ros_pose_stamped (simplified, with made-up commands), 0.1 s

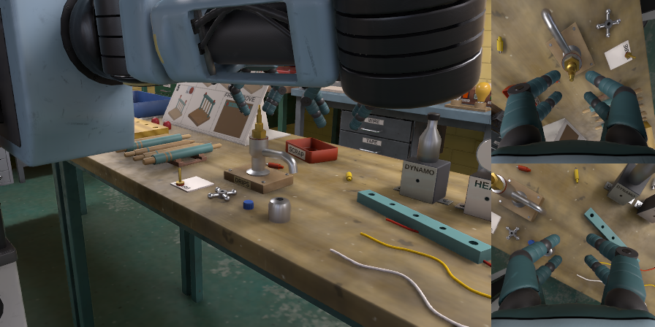R 404 -264 1047, 35 20 -92, 49 -87 0, 37, tips 18 -26 131, 19 27 131, -19 26 131, -19 -26 131. L 454 -22 1021, 0 1 -100, -86 52 1, 34, tips 19 25 131, 19 -26 131, -19 -26 131, -19 26 131. Base. Camera -170 -652 1174, 65 69 -30, 73 -68 1
right_pose: {position: {x: 0.4041, y: -0.2642, z: 1.0468}, orientation: {x: -0.947, y: -0.247, z: -0.198, w: 0.052}}
right_gripper: {position: 0.0365}
right_thumb: {thumb_x: 0.0183, thumb_y: -0.0261, thumb_z: 0.1306}
right_index: {index_x: 0.0186, index_y: 0.0266, index_z: 0.1313}
right_middle: {middle_x: -0.0186, middle_y: 0.0261, middle_z: 0.1308}
right_ring: {ring_x: -0.0186, ring_y: -0.0261, ring_z: 0.1305}
left_pose: {position: {x: 0.4540, y: -0.0217, z: 1.0212}, orientation: {x: -0.491, y: 0.871, z: 0.004, w: 0.000}}
left_gripper: {position: 0.0343}
left_thumb: {thumb_x: 0.0186, thumb_y: 0.0248, thumb_z: 0.1305}
left_index: {index_x: 0.0186, index_y: -0.0257, index_z: 0.1307}
left_middle: {middle_x: -0.0186, middle_y: -0.0257, middle_z: 0.1307}
left_ring: {ring_x: -0.0186, ring_y: 0.0256, ring_z: 0.1307}
base: {forward: 0.0000, left: 0.0000, turn_left: 0.000}

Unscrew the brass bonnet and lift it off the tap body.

right_pose: {position: {x: 0.4044, y: -0.2645, z: 1.0476}, orientation: {x: -0.947, y: -0.247, z: -0.200, w: 0.052}}
right_gripper: {position: 0.0364}
right_thumb: {thumb_x: 0.0183, thumb_y: -0.0270, thumb_z: 0.1306}
right_index: {index_x: 0.0186, index_y: 0.0265, index_z: 0.1314}
right_middle: {middle_x: -0.0186, middle_y: 0.0263, middle_z: 0.1306}
right_ring: {ring_x: -0.0186, ring_y: -0.0264, ring_z: 0.1304}
left_pose: {position: {x: 0.4539, y: -0.0227, z: 1.0103}, orientation: {x: -0.491, y: 0.871, z: 0.001, w: 0.000}}
left_gripper: {position: 0.0355}
left_thumb: {thumb_x: 0.0186, thumb_y: 0.0264, thumb_z: 0.1313}
left_index: {index_x: 0.0186, index_y: -0.0265, index_z: 0.1316}
left_middle: {middle_x: -0.0186, middle_y: -0.0266, middle_z: 0.1316}
left_ring: {ring_x: -0.0186, ring_y: 0.0264, ring_z: 0.1316}
